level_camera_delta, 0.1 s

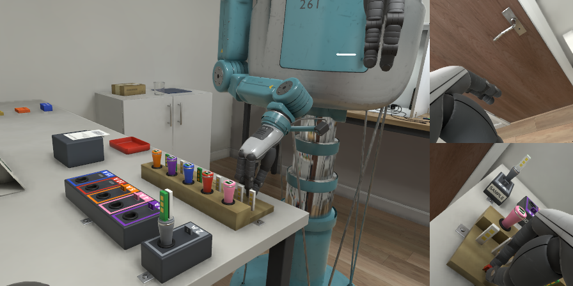R 87 279 617, -9 99 -8, -76 -12 -64, 0, tips 15 40 124, 17 53 126, 6 44 70. L 207 3 437, 0 100 0, 39 0 92, 96, tips 15 12 123, 21 -106 124, 4 -106 125. Base. Camera 313, 1 28 96, 100 -4 0

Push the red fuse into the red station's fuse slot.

R497474500t501512496i502487495m500500497 B500500500
